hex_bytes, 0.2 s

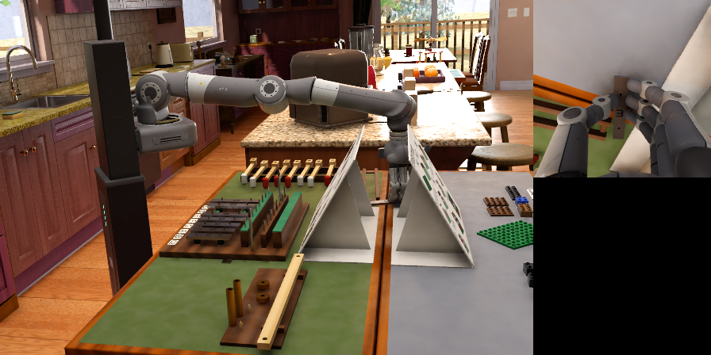R 383 597 1822, 0 100 0, 10 0 -100, 12, tips 0 -19 176, 30 17 178, 0 16 178, -30 17 178. Base. Camera 627, -2 27 96, 100 6 0

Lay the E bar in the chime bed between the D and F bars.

7DB8067C3800800800EB0800800800800800800800800800800800800800800800
